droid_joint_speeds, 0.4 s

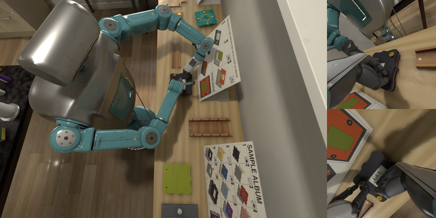R joints 65 -9 -83 72 -115 62 -16, 399 240 881, -5 92 -40, 2 -40 -92, 5, tips 15 36 124, 21 57 125, 4 56 125. L joints 71 52 -79 75 113 -87 -107, 439 305 868, 0 1 -100, 57 82 1, 5, tips 17 -38 123, 23 -57 124, 6 -59 124. Torso joints 317. Base. Camera 439 -230 1718, -12 30 -95, 98 20 -6

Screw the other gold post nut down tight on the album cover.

[0.00, 0.00, 0.00, 0.01, -0.01, 0.00, 0.01, 0.86, 0.000, 0.000, 0.000, 0.000, 0.000, 0.000, 0.000, 0.000, 0.000, 0.02, -0.07, -0.01, -0.06, -0.06, -0.12, -0.18, 0.75, -0.004, 0.022, 0.003, 0.000, -0.007, 0.001, 0.000, -0.006, 0.001, 0.000, 0.000, 0.000, 0.000]
